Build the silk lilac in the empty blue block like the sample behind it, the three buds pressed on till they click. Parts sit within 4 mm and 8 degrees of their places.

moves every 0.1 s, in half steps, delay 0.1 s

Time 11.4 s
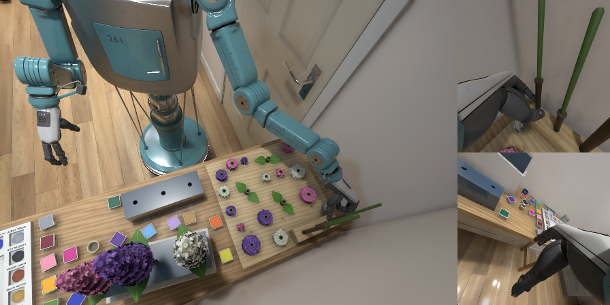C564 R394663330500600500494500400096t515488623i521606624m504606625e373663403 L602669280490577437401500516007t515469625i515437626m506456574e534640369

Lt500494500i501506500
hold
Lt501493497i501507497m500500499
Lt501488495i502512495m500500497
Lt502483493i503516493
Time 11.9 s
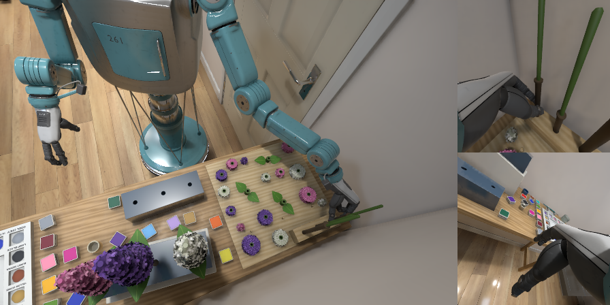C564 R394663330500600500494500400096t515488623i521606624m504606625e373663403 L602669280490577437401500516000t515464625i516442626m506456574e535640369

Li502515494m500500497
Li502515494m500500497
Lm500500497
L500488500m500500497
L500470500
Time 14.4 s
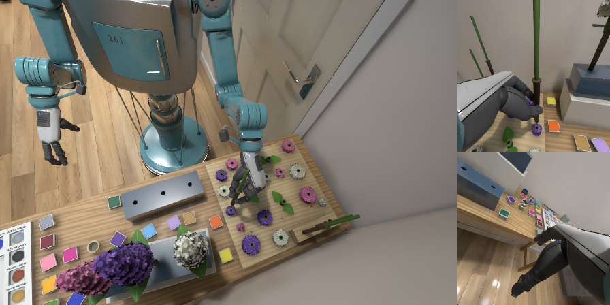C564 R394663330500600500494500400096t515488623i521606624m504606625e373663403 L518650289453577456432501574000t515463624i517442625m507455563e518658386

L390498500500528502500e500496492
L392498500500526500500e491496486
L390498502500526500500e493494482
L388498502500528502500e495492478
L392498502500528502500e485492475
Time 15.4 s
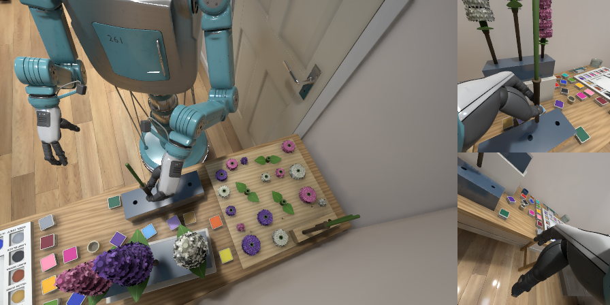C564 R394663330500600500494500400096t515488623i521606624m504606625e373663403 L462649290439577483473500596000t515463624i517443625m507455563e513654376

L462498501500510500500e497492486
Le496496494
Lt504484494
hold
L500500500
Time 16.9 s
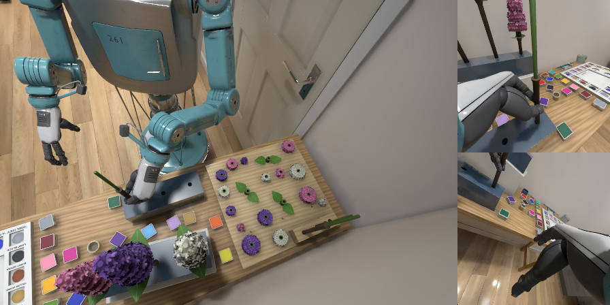C564 R394663330500600500494500400096t515488623i521606624m504606625e373663403 L448655289439578486481502598000t517463624i517442625m507455563e512652373

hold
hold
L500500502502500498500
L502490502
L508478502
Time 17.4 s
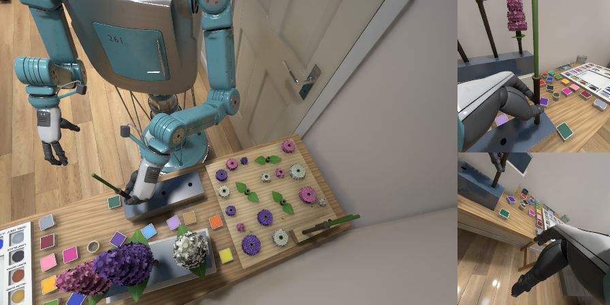C564 R394663330500600500494500400096t515488623i521606624m504606625e373663403 L448655290439578486481502598000t517463624i517442625m507455563e512652373

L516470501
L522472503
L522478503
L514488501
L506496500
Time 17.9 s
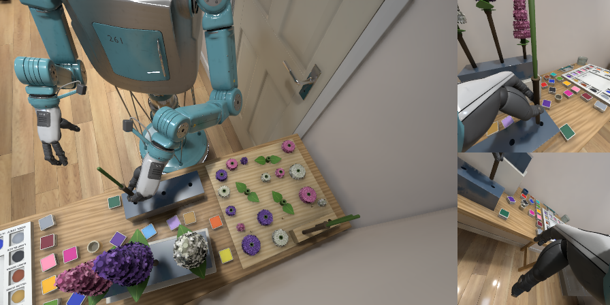C564 R394663330500600500494500400096t515488623i521606624m504606625e373663403 L452650290439578486481502598000t517463624i517442625m507455563e515651371

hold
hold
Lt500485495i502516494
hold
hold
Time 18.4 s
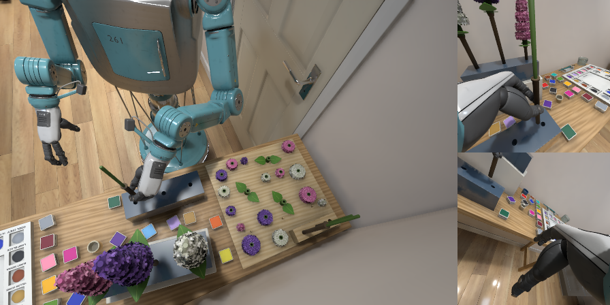C564 R394663330500600500494500400096t515488623i521606624m504606625e373663403 L453649290439578486481502598000t516463624i516443625m507455563e515650371

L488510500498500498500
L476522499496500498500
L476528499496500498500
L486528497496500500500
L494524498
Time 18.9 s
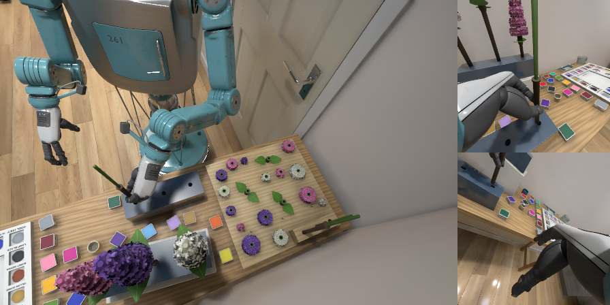C564 R394663330500600500494500400096t515488623i521606624m504606625e373663403 L449653290440579485481505598000t515463624i516443625m507455563e513652372

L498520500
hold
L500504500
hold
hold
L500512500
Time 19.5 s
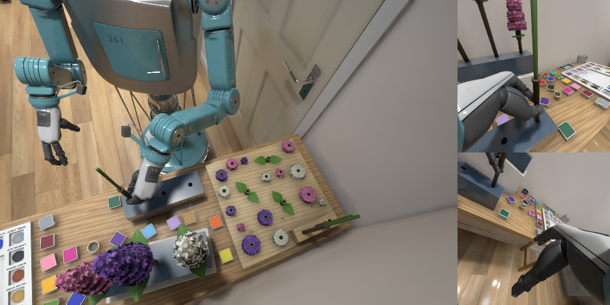C564 R394663330500600500494500400096t515488623i521606624m504606625e373663403 L449657290440579484481505598000t515463624i516443625m507455563e513653374

L500524500
L500536500
L500542500t501488496i502512496
L500536500t501496499i501504499
L500524500t500501500i500499500
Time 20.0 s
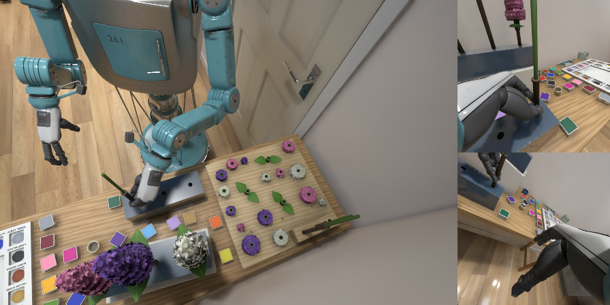C564 R394663330500600500494500400096t515488623i521606624m504606625e373663403 L449665290440579484481505598000t515463624i516442625m507455563e513655377

L502512500t500502500i500499500
Lt500502500i500499500
L500502500t500502500i500498500
Lt500504500i499496500
Lt500503500
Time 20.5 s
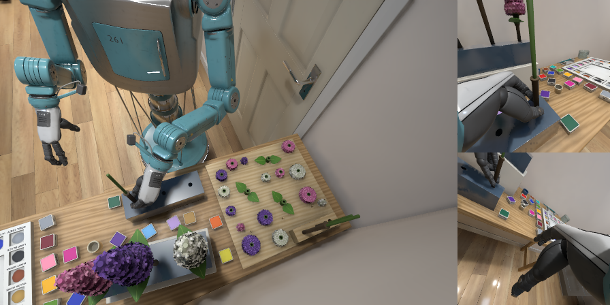C564 R394663330500600500494500400096t515488623i521606624m504606625e373663403 L449667290440579484481505598004t515466625i516440626m507455563e513655378

Li500498500m500502503
Lt500501500m500503505
L510496502m500500506
L530492507m500500504
L546492512
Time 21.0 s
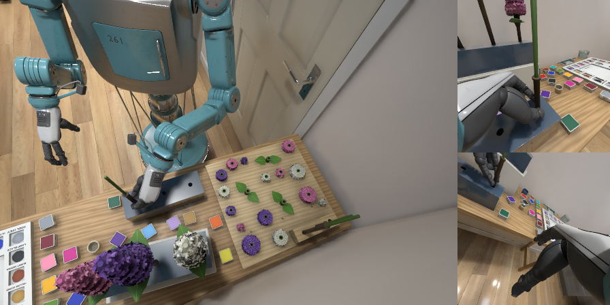C564 R394663330500600500494500400096t515488623i521606624m504606625e373663403 L451666290440579484481506598007t515469625i516437626m507457569e515655379

L547492514m500500502
L538494509m500500502
L520496505m500500502
Lm500500502
Lm500500502
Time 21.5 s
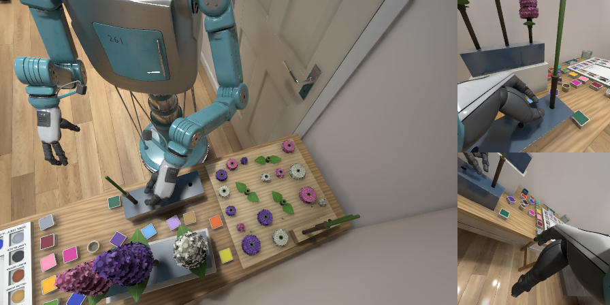C564 R394663330500600500494500400096t515488623i521606624m504606625e373663403 L459665293440579484481505598007t515469625i516437626m507457571e521655382

Lm500500502
Lm500500502
hold
R500492500e504492502 L500490500e496492502
R500476500e510476504 L500474500m499499501e484482507
R500458502e512462504 L500458500e476470511
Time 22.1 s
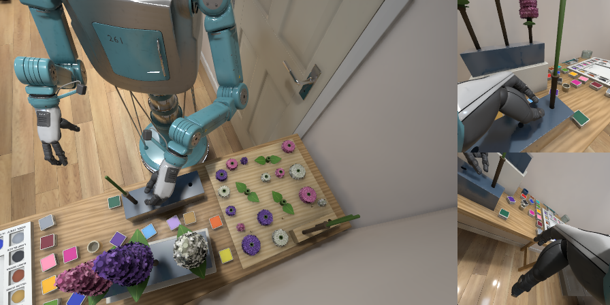C564 R394663330500600500494500400096t515488623i521606624m504606625e373662403 L459664292440579484481505598007t515469625i516437626m507457574e521655382

R500448502e512454500 L500450500e474464511
R500448500e510454498 L500448500e474460509
R500454498e510454502 L500454500i499500500e476462509
R500466500e508458510 L500466500e477462513
R500482500e507470514 L500484500e479474513
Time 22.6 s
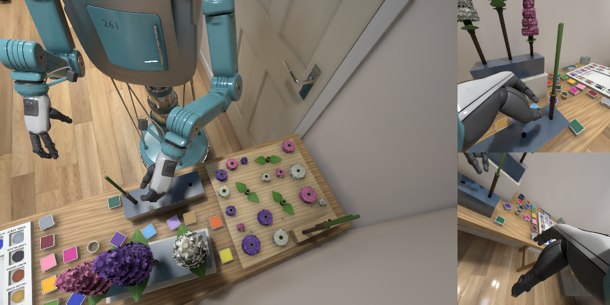C564 R394650330500600500494500400096t515488623i521606624m504606625e376651403 L459652292440578484481506598007t515469625i516437626m506456575e514645384

hold
hold
hold
hold
hold
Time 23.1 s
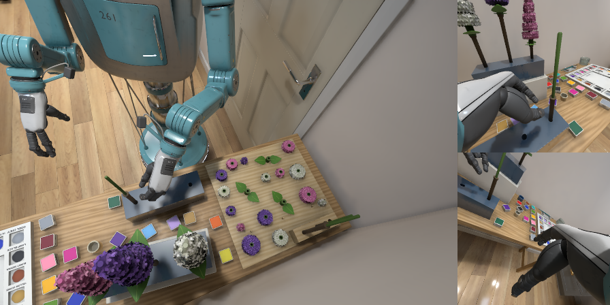C564 R394648330500600500494500400096t515488623i521606624m504606625e377647405 L459650292440579484481505598007t515469625i515437626m506456575e511642386

L520504505500498500500t500503500i500497500
L544512510500494500500t500505500i500496500
L571520517500492502500
L589522521500490502500
L601526524500486502500
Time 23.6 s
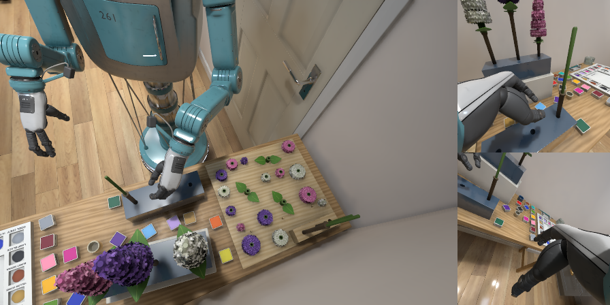C564 R394648330500600500494500400096t515488623i521606624m504606625e377647405 L470653295440578481477505597013t515473625i515434626m506456575e519643393

L603528524500482502500
L603528524500480504500
L605528524500480504500
L605530524500478504500
L603530524498476504500
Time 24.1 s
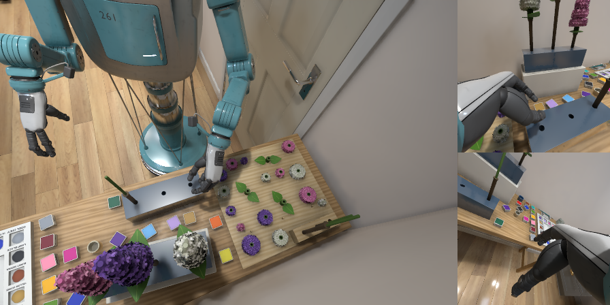C564 R394648330500600500494500400096t515488623i521606624m504606625e377647405 L497660301442576471461505592014t515474625i515433626m506456575e530643409

L603530526500474504500
L603528526500472506500
L603528524500470506500
L603528524500468504500
L599528526500468504500
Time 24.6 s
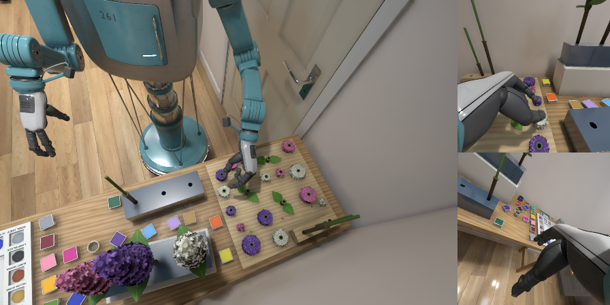C564 R394648330500600500494500400096t515488623i521606624m504606625e377647405 L521666307446573458441503581014t515474625i515433626m506456575e533642419

L593528526500468506500
L575522519500472506500
L552514512500480502500
L526508507500490500500
L508504502500496500500
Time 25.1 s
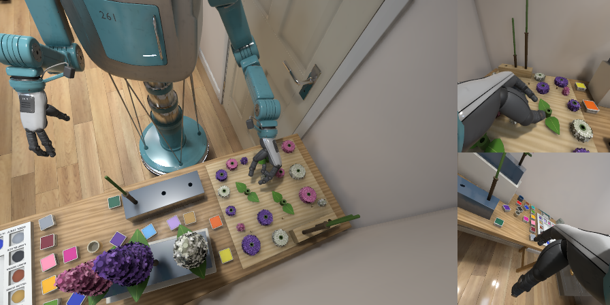C564 R394648330500600500494500400096t515488623i521606624m504606625e377647405 L544672313456571445422500563014t515474625i515433626m506456575e531643426

hold
hold
hold
L489510486
L477522473
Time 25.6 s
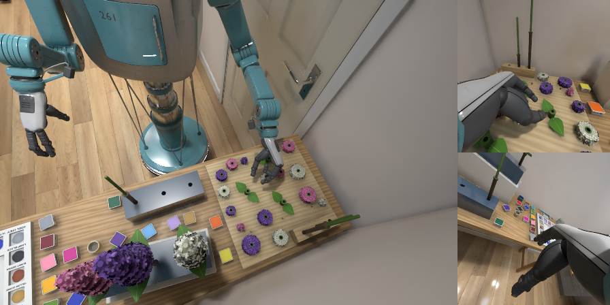C564 R394648330500600500494500400096t515488623i521606624m504606625e377647405 L544673312456571445422500562014t515474625i515433626m506456575e530643425

L467534463
L469538463
L477536473
L488528488t500496500i500504500
L494518496t500494500i500506500
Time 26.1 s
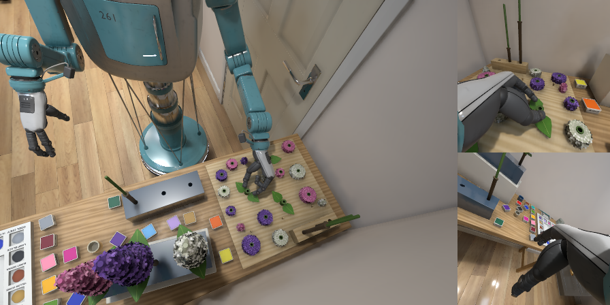C564 R394648330500600500494500400096t515488623i521606624m504606625e377647405 L538681305456571445422500563014t515474625i515433626m506456575e525646418

L498508498t500494500i500506500
Lt500495500i501507500
Lt500499499i500503499
Lt500495498i501506498m500500498
Lt500490497i501510496m500500497
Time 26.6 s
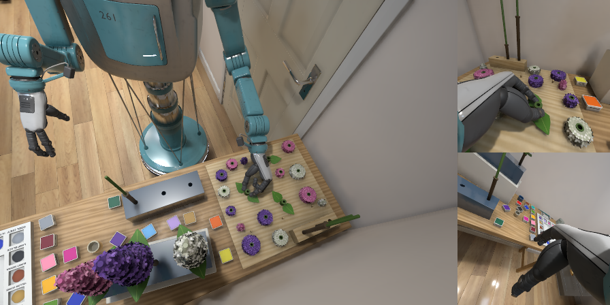C564 R394648330500600500494500400096t515488623i521606624m504606625e377647405 L537683304456571445422500563006t515469625i516439626m506456575e524646417

Lt501487496i502511496
Lm500500497
Lm500500497
L500490500m500500497
L500468500m500500497
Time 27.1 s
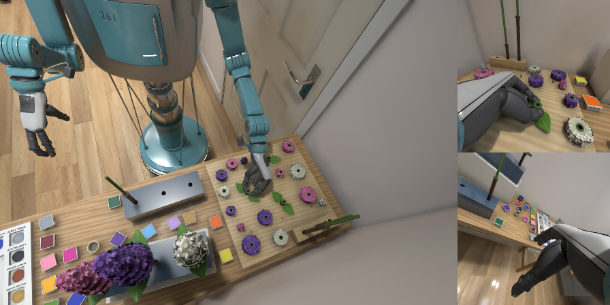C564 R394648330500600500494500400096t515488623i521606624m504606625e377647405 L537683304456571445422500563004t515468624i516441625m506456571e524646417

L490442500
L474420499500502500500m500500497
L450412496500506500500
L430418493500508500500m500500497
L416428493500508500500
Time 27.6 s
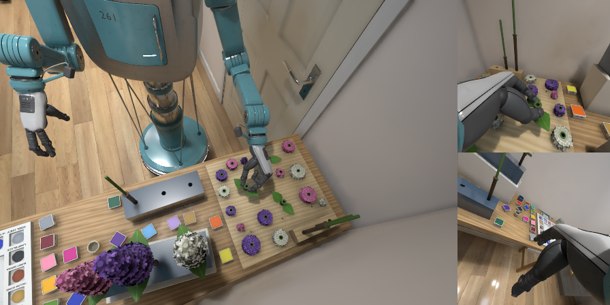C564 R394648330500600500494500400096t515488623i521606624m504606625e377647405 L530665303455571446423500564004t515467624i516441625m506456567e521647416

L412430493500508500500m501500497e477506477
L412428495500508500500e499498472
L414428495500508500500e499498464
L414430493500508500500e488498455
L412430493500508500500e488496447
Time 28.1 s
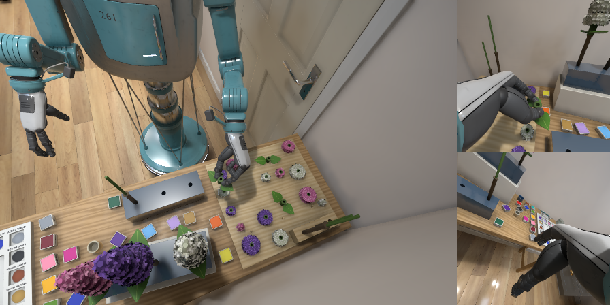C564 R394648330500600500494500400096t515488623i521606624m504606625e377647405 L509648302452571449427501569003t515467624i516441625m507456563e518647409

L412430493500508500500e490490440
L414430495500508502500e483488435
L414428495500508502500e487480427
L412428495500510500500e485476421
L414430493500508500500e487468415
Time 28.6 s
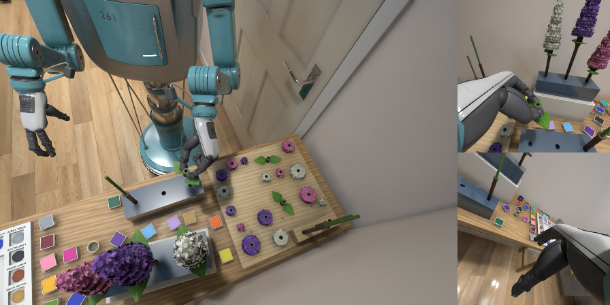C564 R394648330500600500494500400096t515488623i521606624m504606625e377647405 L484628300448571452432501574003t515467624i516441625m507456563e514643389

L412430493500508500500e487458413
R500500500 L420436493500508500500e487454419
L432444495500508500500e489456432
L448458498t502490497m499499499e488462447
L462468499500504500500e491470462
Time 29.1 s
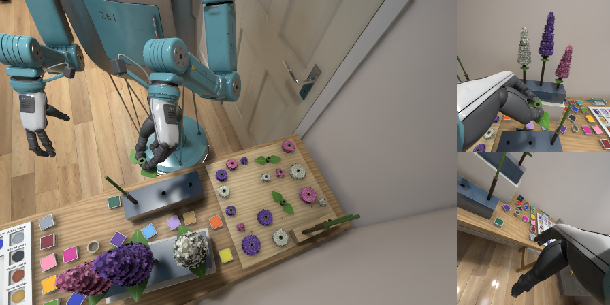C564 R394648330500600500494500400096t515488623i521606624m504606625e377647405 L465613298446571455437501578003t515467624i516441625m507456563e511634372

L476480499e497480476
L490492498500502502500e502490488
hold
hold
hold
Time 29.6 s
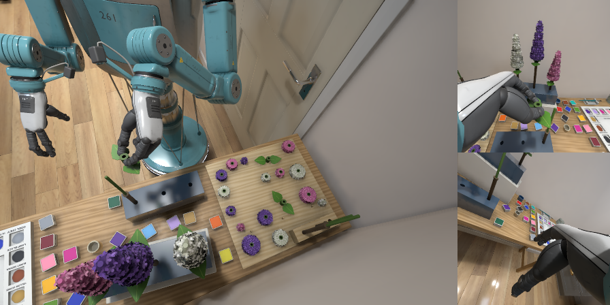C564 R394648330500600500494500400096t515488623i521606624m504606625e377647405 L460608298445571456438501579004t517467624i516442625m506455562e511630366

hold
L486500489500506500500
L469502477500510500500e499484484
L455502464500514500500e501472474
L453504462500516500500e495476476
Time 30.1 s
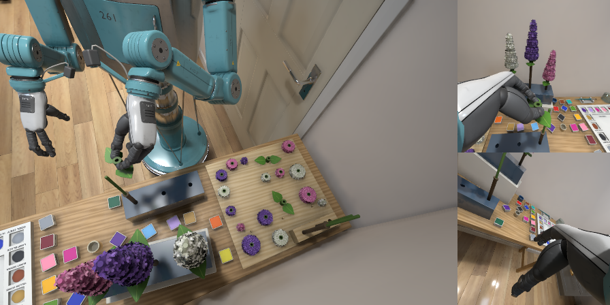C564 R394648330500600500494500400096t515488623i521606624m504606625e377647405 L455609295443571459442501582004t517467624i516442625m506455562e510628365

L467512473500512500500e492490490
L482520487500506500500
L496522498
L500520500
L500512500
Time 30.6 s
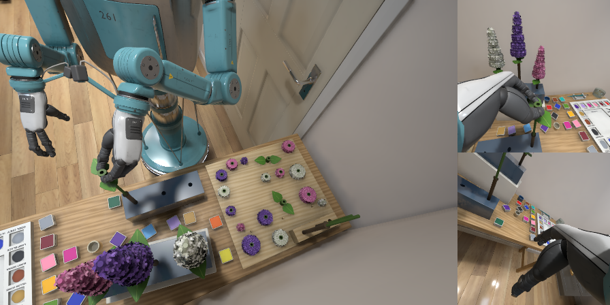C564 R394648330500600500494500400096t515488623i521606624m504606625e377647405 L449612290440571463448501586003t517467624i516442625m506455562e509626363

hold
hold
L500500498
L502484500
L508474506
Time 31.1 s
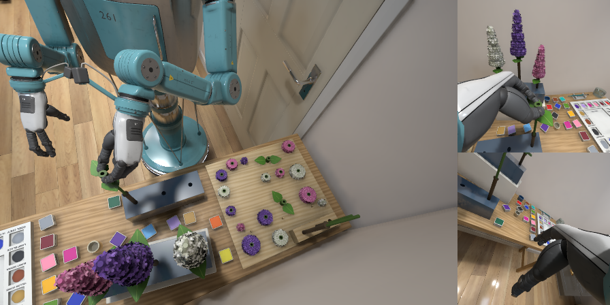C564 R394648330500600500494500400096t515488623i521606624m504606625e377647405 L449612290440571463448500586003t518467624i516442625m506455562e510627363

L516476513t499490497
L533484523
L547494534
L545498534
L531500523
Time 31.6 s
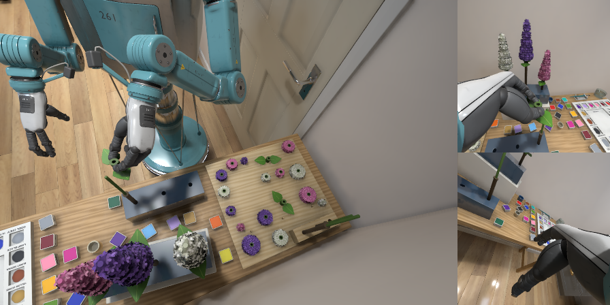C564 R394648330500600500494500400096t515488623i521606624m504606625e377647405 L458608296440571463448501586003t517467624i516442625m506455562e515627365

L514500511
hold
L502500500
hold
hold
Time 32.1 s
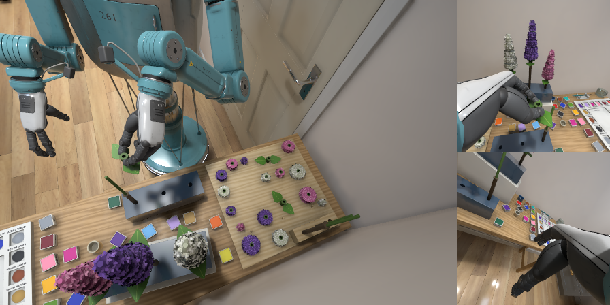C564 R394648330500600500494500400096t515488623i521606624m504606625e377647405 L460608298440571463448501586003t517467624i516442625m506455562e517628366

hold
L484502487500502500500
L469502475500504500500
L455502464500506500500e475484477
L451504462500508500500
L467512473
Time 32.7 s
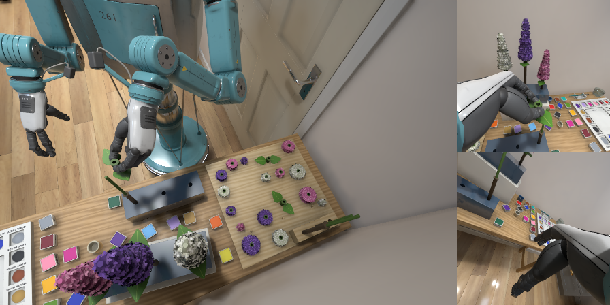C564 R394648330500600500494500400096t515488623i521606624m504606625e377647405 L454609293439571465450500587003t517467624i516442625m506455562e513626363

L482518487
L496522496
L500520500
L500512500
L500504500
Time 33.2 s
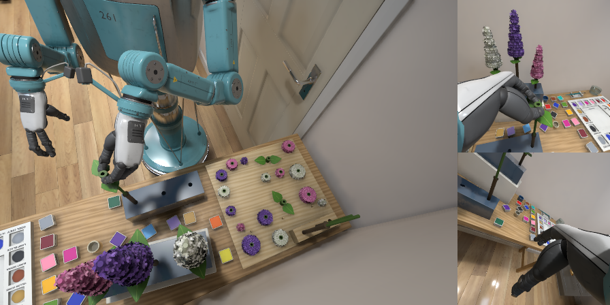C564 R394648330500600500494500400096t515488623i521606624m504606625e377647405 L450613289438571467452500588003t517467624i516442625m506455562e511626363

hold
hold
hold
L500516500
L500536500
L500558500
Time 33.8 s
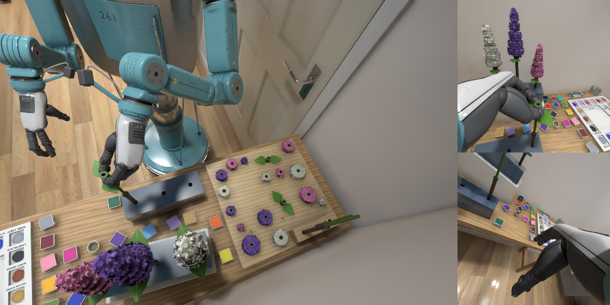C564 R394648330500600500494500400096t515488623i521606624m504606625e377647405 L450614289438571466453500588003t517467624i516442625m506455562e511627364

L500570500
L500576500
L500576500e515522533
L500574500
L500568500t499492498i501508498
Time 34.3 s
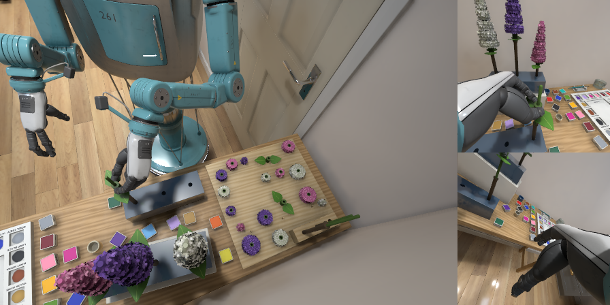C564 R394648330500600500494500400096t515488623i521606624m504606625e377647405 L450632289438571466453500588004t517467624i516441625m506455562e514634372

L500550500t500497499i500503499
L500532502t500501500i500500499
L500516500i500499500
L500506500t500501500i500498500
Lt500502500i500498500
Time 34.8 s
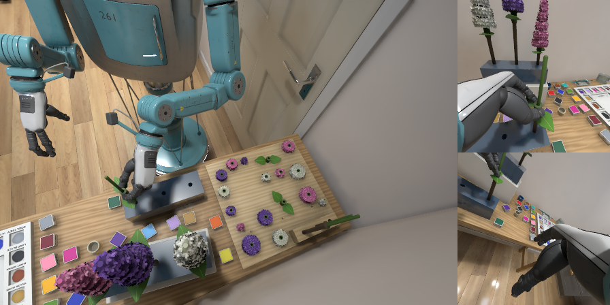C564 R394648330500600500494500400096t515488623i521606624m504606625e377647405 L450644289438571466453500588007t516469624i516439625m506455562e514637377

hold
hold
Li500498500m500500502
Lt499500500i499498500m500503505
Lt499501500m500502508
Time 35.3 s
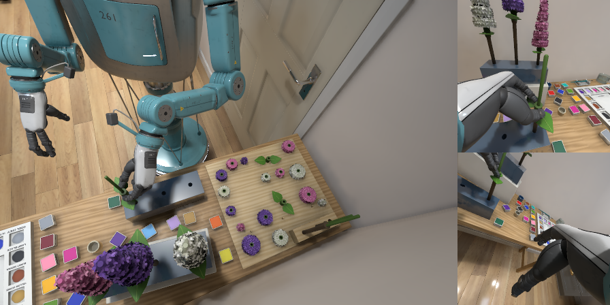C564 R394648330500600500494500400096t515488623i521606624m504606625e377647405 L450644289438571466452500588010t516471624i516436625m506455563e514637377

Lm500503506
L502498500m500499506
L502494500
L516490507m500499504
L537486519
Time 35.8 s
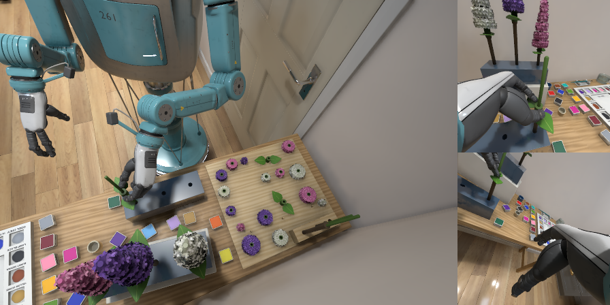C564 R394648330500600500494500400096t515488623i521606624m504606625e377647405 L450643290438571466453500588011t515472624i515435625m506457572e515637377

L561492530500494500500t500507500i500493500
L579502535500482500500t500512500i500488500e548510544
L585510533500470500500t500517500i500483500e540514552
L581518531500464500500t500517500i500483500e526516553
L577522527500462500500i500489500
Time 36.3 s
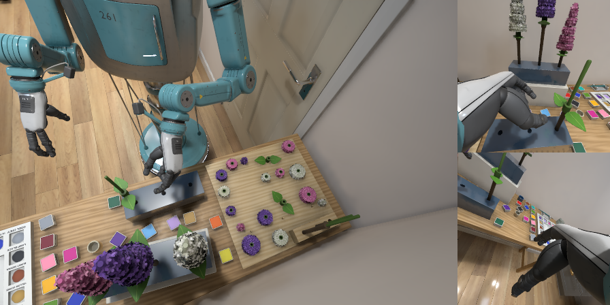C564 R394648330500600500494500400096t515488623i521606624m504606625e377647405 L468643297444571457440500580031t515485624i515421625m506457574e524639386

L575522527500462500500
L575522527500462500500
L575524527500462500500
L575524525500462500500e505508538
L573522525500462500500e505506534
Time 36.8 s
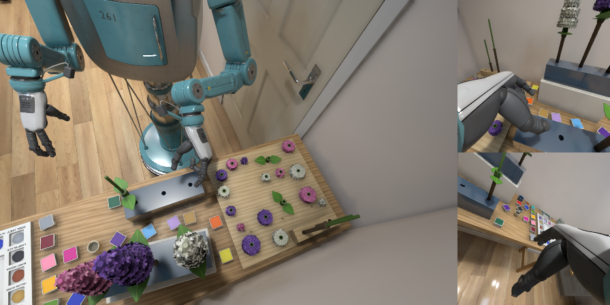C564 R394648330500600500494500400096t515488623i521606624m504606625e377647405 L488649304461571441417500555044t515494624i515413625m506457574e527643400

L575522525502460498500e501506532
L573522525502460498500e497506530
L573522525500462500500
L573524525500462500500
L575524525500462500500
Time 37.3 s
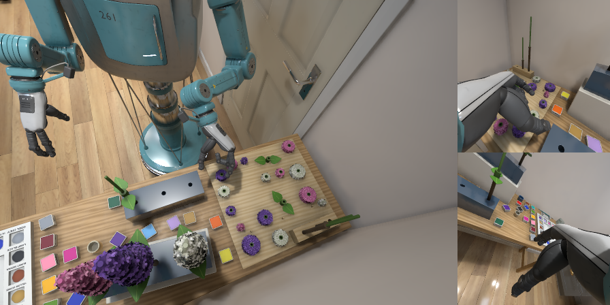C564 R394648330500600500494500400096t515488623i521606624m504606625e377647405 L511655311486571431402500520044t515494624i515413625m506457574e527645410

L575522523500462498500e497504516
L573522523500462498500e498502512
L573522523500462500500e494502510
L573522523500462500500e492502508
L575522523500460500500e494504502
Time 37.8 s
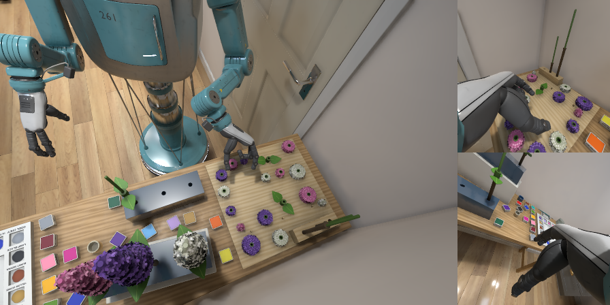C564 R394648330500600500494500400096t515488623i521606624m504606625e377647405 L529660317508571430401500489044t515494624i515413625m506457574e526645413

L573522523500460500500e494502498
L573522523500462500500
L573520523500462500500
L575522523502462500500
L575522521502462498500
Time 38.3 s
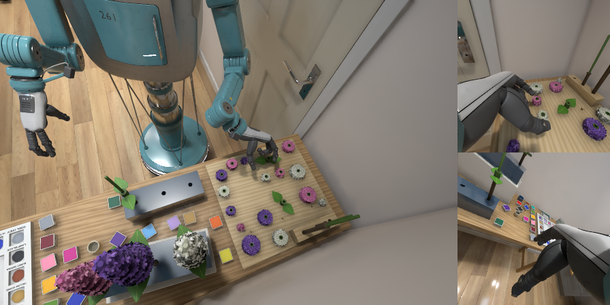C564 R394648330500600500494500400096t515488623i521606624m504606625e377647405 L552667324533571438412500452044t515494624i515413625m506457574e524646413

L573522521500462498500e501498478
L571520521500462500500e505496476
L569518519500464500500e505496472
L559518516500470500500
L548514512500476500500
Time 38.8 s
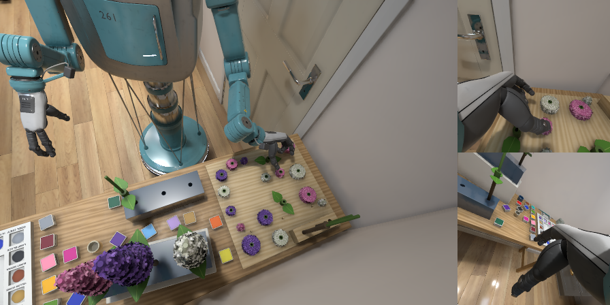C564 R394648330500600500494500400096t515488623i521606624m504606625e377647405 L569672330550571451430500429044t515494624i515413625m506457574e524645408

L532508509500484500500e491500484
L516504505500492500500
hold
hold
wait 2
L510510488
